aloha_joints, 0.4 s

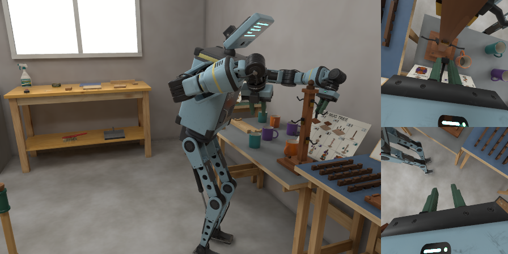R joints 135 88 -98 94 120 -105 -76, 365 -491 426, 0 45 -89, 100 0 0, 32. L joints 100 16 -69 53 100 -103 -93, 566 99 321, -31 -33 -89, -73 68 1, 17. Torso joints 475. Base. Camera 619 -1603 706, -43 85 -29, 89 45 0
[1.737, 0.277, -1.212, 0.926, 1.746, -1.799, -1.623, 0.16, 2.351, 1.542, -1.710, 1.641, 2.090, -1.827, -1.328, 0.29, 0.475, 0.000, 0.000, 0.000]

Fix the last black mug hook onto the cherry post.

[1.750, 0.247, -1.245, 0.963, 1.777, -1.786, -1.601, 0.00, 2.351, 1.542, -1.711, 1.639, 2.090, -1.826, -1.330, 0.29, 0.475, 0.000, 0.000, 0.000]
